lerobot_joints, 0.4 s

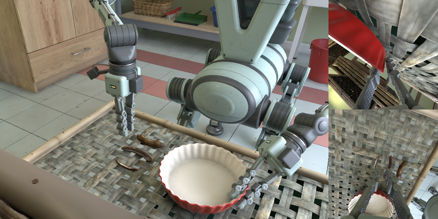R joints 63 35 -78 88 68 -85 -41, 571 -150 464, 1 0 -100, -100 -5 -1, 17. L joints 8 45 -42 98 14 -18 80, 583 174 396, 76 -40 -52, -7 74 -67, 15. Torso joints 123. Camera 1060 247 896, -74 -43 -52, -51 86 2
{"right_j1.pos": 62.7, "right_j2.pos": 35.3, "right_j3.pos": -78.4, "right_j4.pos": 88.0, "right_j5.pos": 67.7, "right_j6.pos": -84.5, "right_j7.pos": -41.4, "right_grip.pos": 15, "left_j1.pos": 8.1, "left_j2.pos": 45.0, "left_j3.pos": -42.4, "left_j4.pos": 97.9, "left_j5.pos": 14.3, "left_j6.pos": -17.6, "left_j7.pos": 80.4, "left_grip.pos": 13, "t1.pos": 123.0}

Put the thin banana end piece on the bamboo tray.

{"right_j1.pos": 63.7, "right_j2.pos": 41.0, "right_j3.pos": -76.4, "right_j4.pos": 96.3, "right_j5.pos": 69.9, "right_j6.pos": -88.1, "right_j7.pos": -37.2, "right_grip.pos": 15, "left_j1.pos": 7.9, "left_j2.pos": 43.2, "left_j3.pos": -42.7, "left_j4.pos": 98.0, "left_j5.pos": 6.8, "left_j6.pos": -21.8, "left_j7.pos": 78.9, "left_grip.pos": 0, "t1.pos": 123.5}
